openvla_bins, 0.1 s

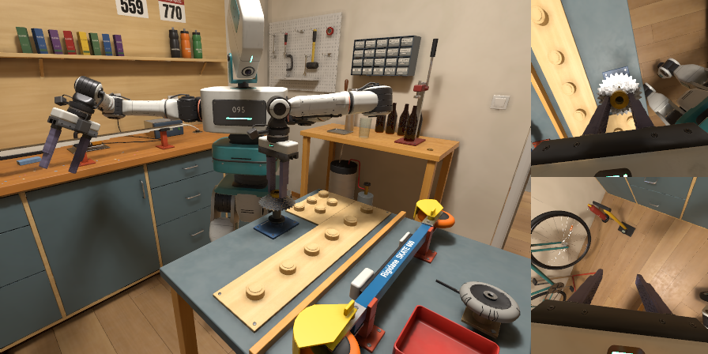R -633 -32 857, -32 95 -5, 30 15 94, 77. L 37 44 882, 1 93 36, -64 -27 72, 42. Base. Camera 481, 0 -93 -36

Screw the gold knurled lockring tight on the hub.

128 128 128 128 128 128 154 129 128 128 127 139 133 64 128 128 128
